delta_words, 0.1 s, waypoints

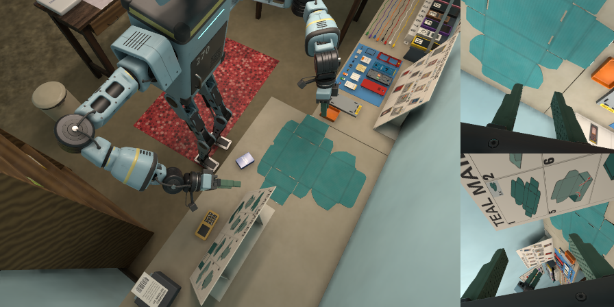R -14 871 261, 93 37 3, -37 91 20, 80. L 355 872 569, 23 92 -31, 37 21 90, 38. Base. Camera 1120, -2 92 40, 100 3 0

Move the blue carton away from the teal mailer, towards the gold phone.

R right 12 down 19 near 5 tipaway 5 cw 8 tipleft 2 L right 7 down 11 away 3 tipaway 0 B499499500
